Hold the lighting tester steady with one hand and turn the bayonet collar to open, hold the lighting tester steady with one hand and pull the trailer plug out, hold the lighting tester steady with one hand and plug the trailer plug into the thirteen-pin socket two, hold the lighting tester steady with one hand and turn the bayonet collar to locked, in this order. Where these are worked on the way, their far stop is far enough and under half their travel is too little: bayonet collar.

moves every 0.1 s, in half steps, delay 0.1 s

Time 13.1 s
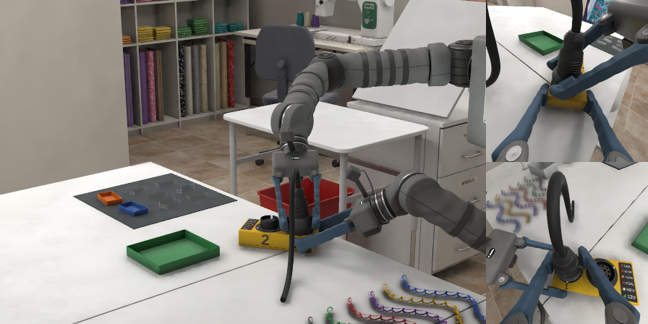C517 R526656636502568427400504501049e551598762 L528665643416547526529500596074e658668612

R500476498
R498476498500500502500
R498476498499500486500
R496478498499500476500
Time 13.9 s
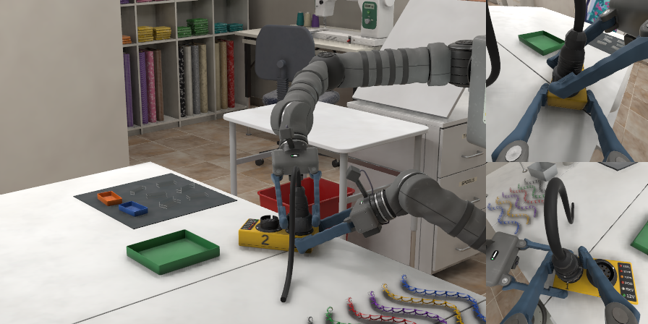C517 R526654636503568427400505501049e550597762 L528665643416547526529500596074e658669612

hold
R498488500500500502500
R498488500499498484500
R496488500501500474500
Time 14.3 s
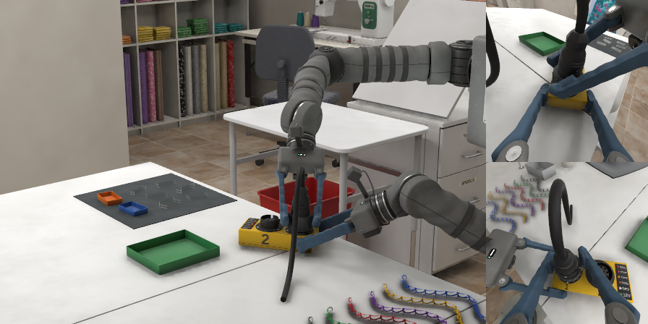C517 R527654636495568427400496502049e550594763 L528665643415546526529500596074e659669612

R498486500
R500488500500500498500
R502488500499500518500
R502488500499500528500
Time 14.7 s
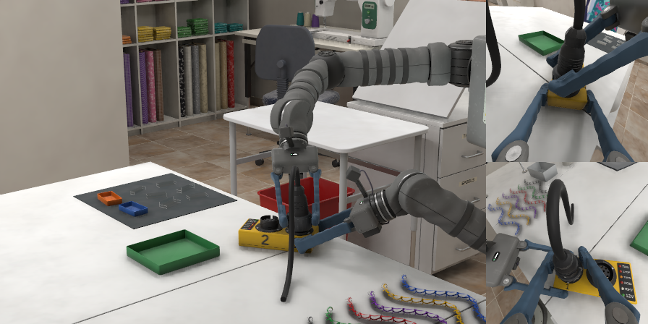C517 R526653636503568427400506502049e550596762 L528665643416547526529500596074e659669612

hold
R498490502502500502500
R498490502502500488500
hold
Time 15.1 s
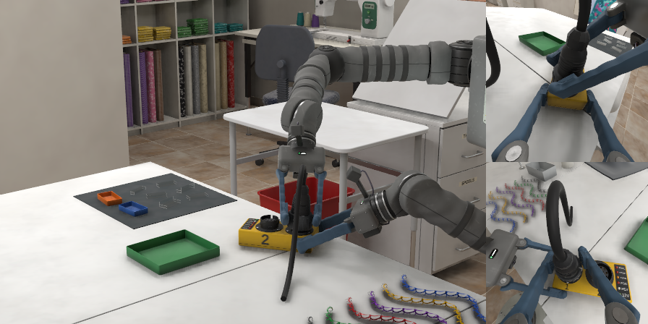C517 R527653636495568427400495502049e550593763 L528665643415547526529500596074e659669612

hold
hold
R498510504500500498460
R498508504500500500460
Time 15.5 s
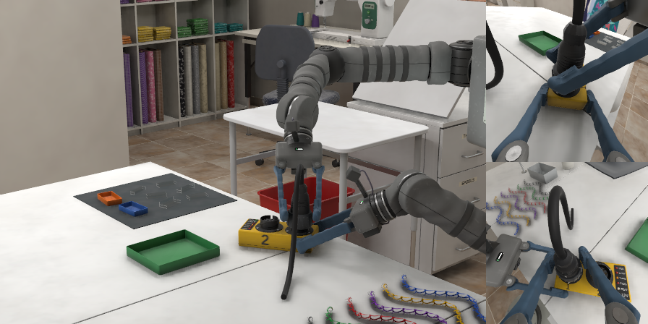C517 R527651636498568427400500502050e550593763 L528665643416547526529500596074e658668612

R498508502500500500460
hold
hold
hold
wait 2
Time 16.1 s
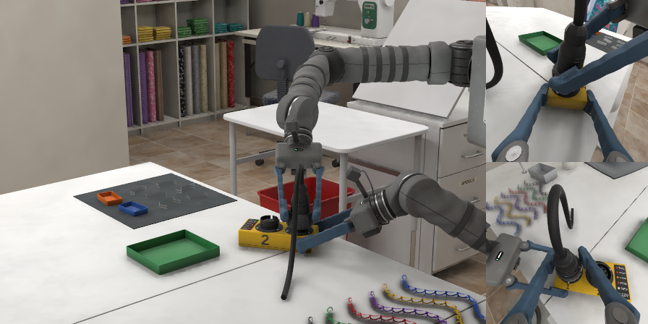C517 R526651636498567426400499502049e550594763 L528665643415547526529500596074e658669612

hold
R498496502
R498484502502500498500 L502534500
R498470502 L502528500e502506510
R498458502 L502520500
R490466504 L502512500
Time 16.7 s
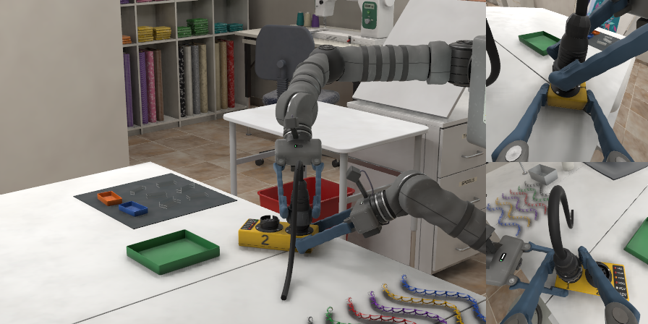C517 R526648636499568427400500502049e550593763 L528665643415547526529500596074e659669612

R480476505 L502506500
R460486511
R447490516
R435498518
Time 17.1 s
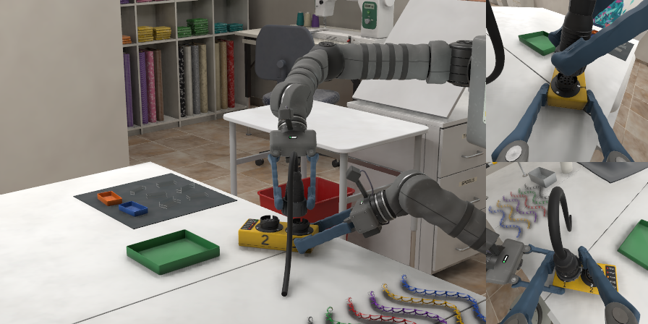C517 R523644637499568427400500502049e550591764 L528665643415547526529500596074e659669613

R435504520
R445510516
R460510511
R478508507
